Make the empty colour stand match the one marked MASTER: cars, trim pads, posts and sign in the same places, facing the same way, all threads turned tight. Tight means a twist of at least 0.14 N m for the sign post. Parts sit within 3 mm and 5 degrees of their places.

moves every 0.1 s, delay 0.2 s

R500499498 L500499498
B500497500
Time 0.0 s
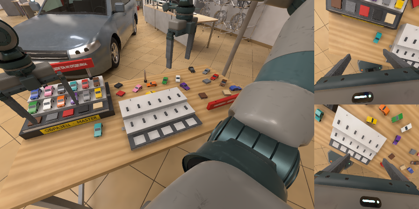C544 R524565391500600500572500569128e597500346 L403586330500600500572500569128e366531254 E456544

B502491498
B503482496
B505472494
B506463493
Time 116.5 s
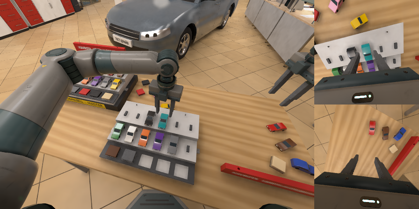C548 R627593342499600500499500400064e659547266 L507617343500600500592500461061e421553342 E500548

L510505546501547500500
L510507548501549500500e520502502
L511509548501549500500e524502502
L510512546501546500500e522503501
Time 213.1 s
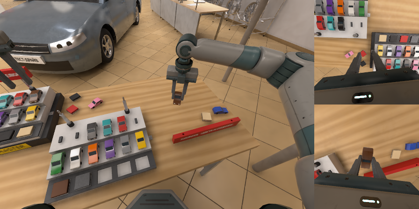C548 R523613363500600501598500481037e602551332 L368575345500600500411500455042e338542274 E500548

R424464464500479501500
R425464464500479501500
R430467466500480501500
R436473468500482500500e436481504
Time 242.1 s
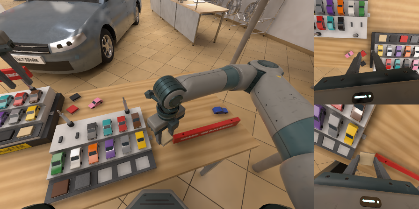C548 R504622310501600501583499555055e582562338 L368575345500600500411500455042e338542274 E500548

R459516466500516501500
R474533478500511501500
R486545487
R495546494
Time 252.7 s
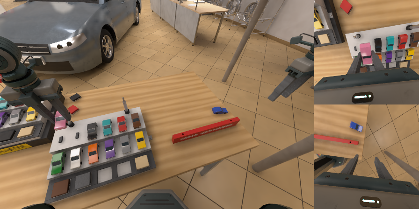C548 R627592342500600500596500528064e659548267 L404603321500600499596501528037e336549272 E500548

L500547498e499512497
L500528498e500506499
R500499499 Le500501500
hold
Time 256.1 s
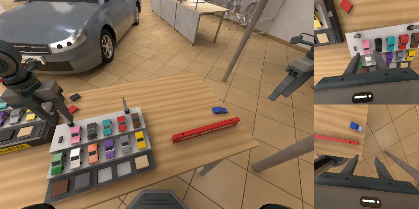C548 R627591342500600500596500528064e659548267 L404600321500600500596500529052e336549272 E500548

hold
hold
hold
B500501500
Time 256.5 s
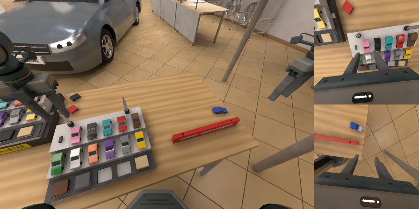C548 R627591342500600500596500528064e659548267 L404595321500600500596500529052e336547273 E500548

B499507501
B496518502
B494532503
B492544504
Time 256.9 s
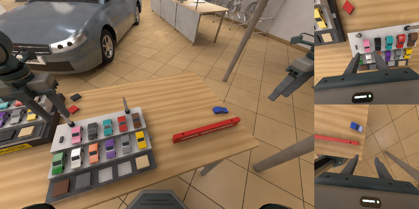C548 R627592342500600500596500528064e659548267 L403594321499600500596501529052e336547273 E500548

L494501498 B490553505
B488559505
B488562505
B488562506
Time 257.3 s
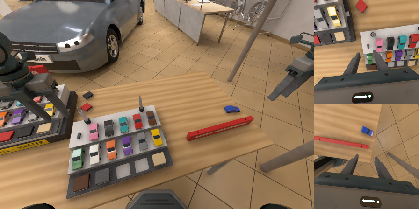C548 R627591342500600500596500529064e662547268 L403595321500600500596500529052e339547273 E500548

B489558506
B490551505
B492542504
B494530503
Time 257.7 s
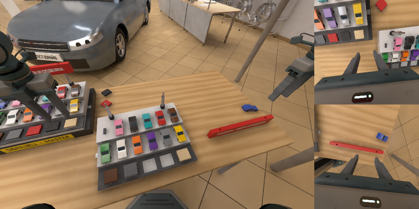C548 R628591342500600500596500528064e663548268 L404595321500600500596500529052e340547274 E500548

B497517502
hold
hold
hold
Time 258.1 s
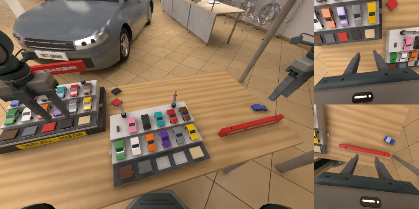C548 R628591343501600500596499528064e661548268 L404595321500600500596500529052e338547274 E500548

hold
hold
hold
hold
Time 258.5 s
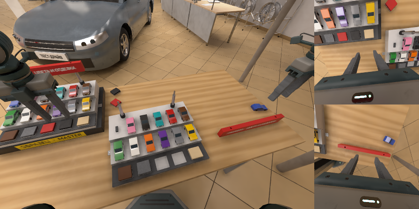C548 R627591342500600500596500528064e659548267 L404595321500600500596500529052e336547273 E500548

hold
L502500506500506500532
L503502514500512500500
L506505528500523500500
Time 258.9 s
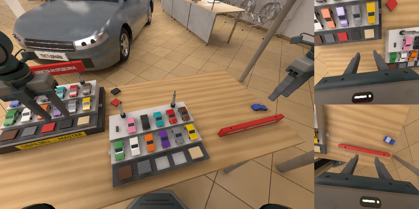C548 R627591342500600500596500528064e659548267 L404595321500600500596500529052e336547273 E500548

L509508541500533500500
L512510553501542500500
L515511559501548500500
L516512563501551500500
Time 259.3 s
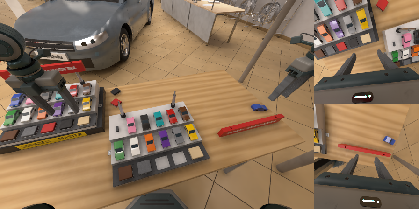C548 R627591343500600500596500528064e659548267 L406596330500600499600500503084e339548279 E500548

L517511564501553500500e530506550
L518512564501553500500e532505548
L519512565501553500500e534503547
L520512565502553500500
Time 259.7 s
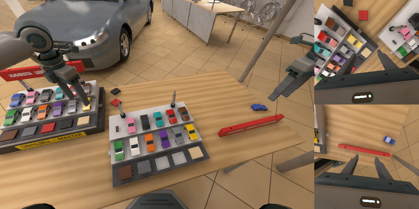C548 R627591342500600500596500528064e659548267 L411600350500600499587499450084e347551294 E500548

L521512564502553500500
L522514564502553500500
L523517563501553500500
L522520564501553500500
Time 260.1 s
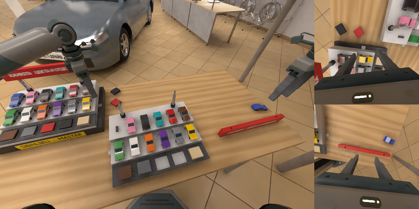C548 R627591342500600500596500528064e659547267 L418604370500600499545499411084e358552308 E500548

L520523564502553500500
L515526564502552500500
L509530563502551500500e551507532
L503539557502545500500
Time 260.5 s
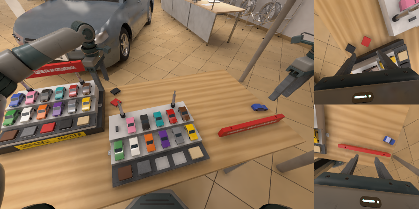C548 R627591342500600500596500528064e659547267 L425611390500600498489498401084e373554322 E500548

L498547549502538500500
L495546536502528500500
L494538525502520501500
L495523515
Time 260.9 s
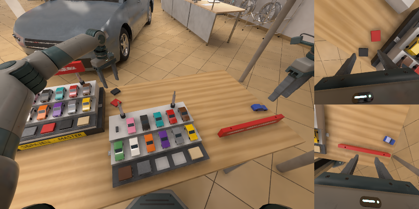C548 R627592342500600500596500528064e659548266 L427624408500600498444499417084e388558331 E500548

hold
hold
hold
hold
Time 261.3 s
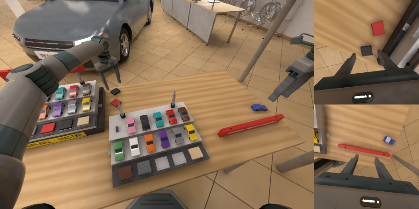C548 R627592342500600500596500528064e659548266 L426632413500600499434499425084e395562334 E500548

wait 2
L498506499
L498514499
L497526499
L497534499
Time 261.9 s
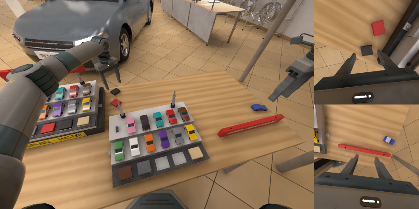C548 R627592342500600500596500528064e659548266 L425632413499600500433499425084e395562334 E500548

L497535498
L498529499
L499518499
hold
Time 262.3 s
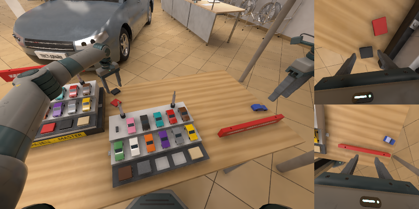C548 R627592342500600500596500528064e659548266 L425642413499600499434499425084e396567333 E500548

hold
hold
L499500498
hold
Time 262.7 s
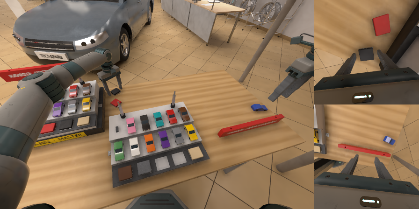C548 R627592342500600500596500528064e659548266 L425646414499600500434499425084e397570333 E500548

L499499498500500500460
L499499498500500499460
L499499498500500499460
L499499499500499499490
L500499499500500500490
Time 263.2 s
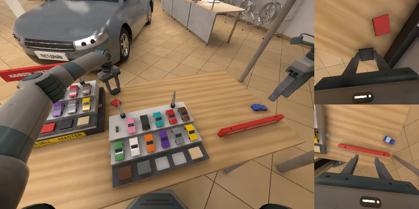C548 R627592342500600500596500528064e659548266 L425646413500600500434499425055e397570333 E500548

L500499499500500500490
hold
hold
hold
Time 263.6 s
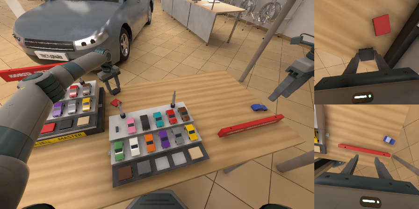C548 R627592342500600500596500528064e659548266 L425646413500600499434499425055e397570333 E500548

hold
hold
hold
L498499498
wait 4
L501489497
L505479493e495488500
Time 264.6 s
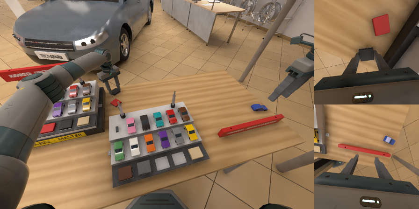C548 R627592342500600500596500528064e659548266 L424646413500600499434500425055e396570333 E500548

L517467483501502500500
L530462470500505500500
L545463455500507500500
L555467445499509500500
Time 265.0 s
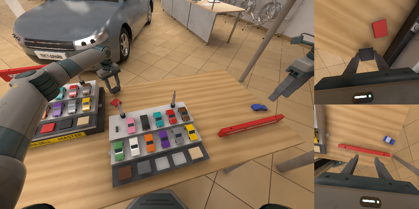C548 R627591342500600500596500528064e659547266 L427640411500600500433500426055e394567332 E500548

L561471438499510499500
L564473435499510499500e498492500
L564473434498510499500
L564473433498510499500
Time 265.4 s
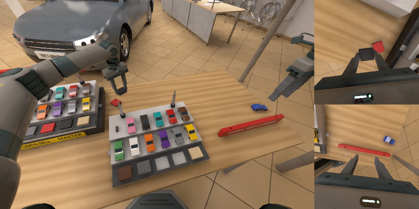C548 R627591342500600500596500528064e659548267 L444629394499600501426500432055e388564330 E500548

L563474432498511500500
L563476431499511500500
L562480430499511500500
L562484428499511499500e534495515
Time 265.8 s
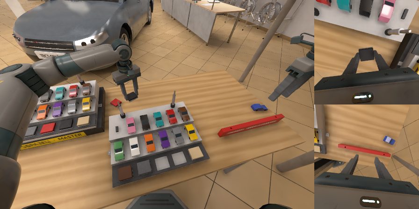C548 R627591342500600500596500528064e659548267 L464621374499600501419500441055e389561331 E500548

L561490426499511499500
L560494425499511499500
L559498424499511500500
L558499424499511500500
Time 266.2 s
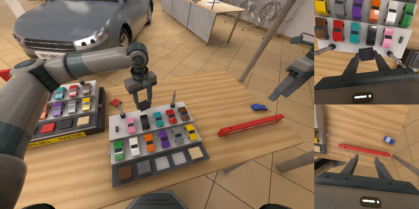C548 R627592342500600500596500528064e659548267 L483617352500600501413500451055e399559336 E500548

L557500423499511500500
L556500422499510499500
L555501422499510499500
L553503424499510499500
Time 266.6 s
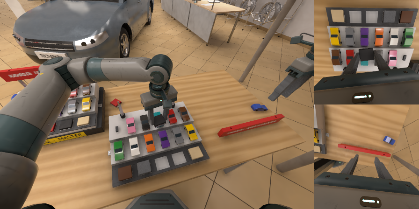C548 R627592342500600500596500528064e659548267 L502617328499600501408500462055e416560341 E500548

L546511433499509500500
L537522445499508500500
L524540463
L512553478
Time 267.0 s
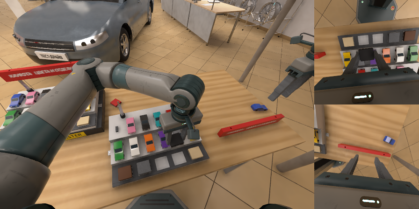C548 R627592342500600500596500528064e658548267 L518619305499600500404499472055e440562342 E500548

L504553490500501499500
L501544496
L500528498
hold
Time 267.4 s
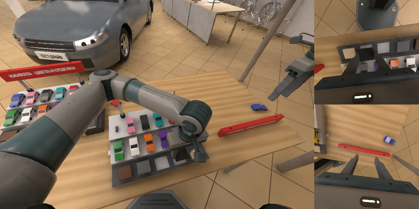C548 R627592342500600500596500528064e658548267 L522634298499600500403499475055e449571340 E500548

hold
hold
hold
hold
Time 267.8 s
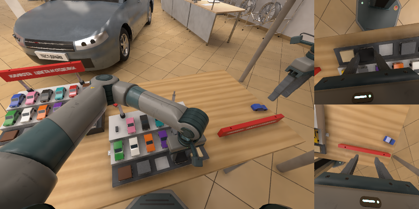C548 R627592342500600500596500528064e658548267 L522640298500600500403500475055e449576339 E500548

hold
hold
L499499500
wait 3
L499499499
L498499498
L498499497
L498501497
L498504497
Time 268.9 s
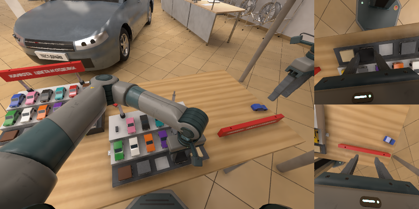C548 R627592342500600500596500528064e658548267 L522640298500600500403500475055e449576339 E500548

L499506498
L499507499
L499506499
hold
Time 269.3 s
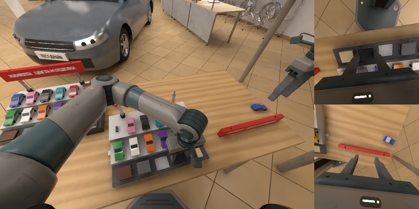C548 R627592342500600500596500528064e658548267 L522641298500600500403500475055e448577339 E500548

hold
hold
L499500499500501500510
L499500499500501500509
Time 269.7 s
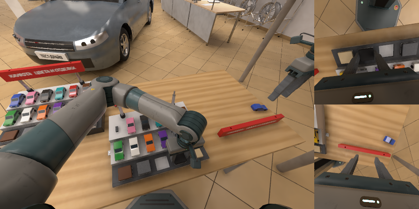C548 R627592342500600500596500528064e658548267 L522642298500600500403500475055e448578339 E500548

hold
hold
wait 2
L499490500500499500500
L498479501500498500500
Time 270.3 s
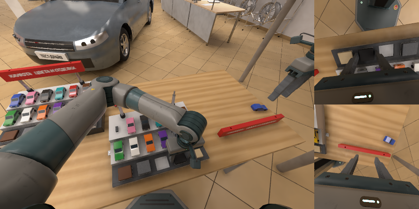C548 R627592342500600500596500528064e658548267 L522643298500600500403500476064e448578339 E500548

L493461505500495499500
L486450512500491499520
L473448526500481500500
L461455539500472500500
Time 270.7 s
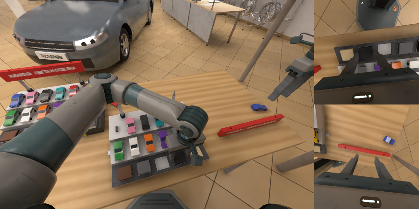C548 R627592342500600500596500528064e658548267 L521635299500600500404500473066e448575340 E500548

L452465552500463500500
L446474560500459500500
L444483566500456501500
L443490569500455501500
